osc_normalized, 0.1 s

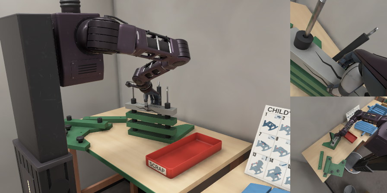R 474 97 912, 1 0 -100, 96 29 1, 43, tips 13 10 104, 18 66 105, 3 66 105, -11 67 102, -23 66 92. Base. Camera -337 -806 1290, 63 73 -26, 75 -66 -4

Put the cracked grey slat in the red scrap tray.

[0.000, 0.001, 0.023, -0.001, 0.006, 0.015, 0.30, 0.000, 0.000, 0.000, 0.000, 0.000, 0.000, 0.000, 0.000, 0.000, -0.001, -0.007, 0.000, 0.000, 0.000, 0.000, 0.000, 0.000, 0.000]
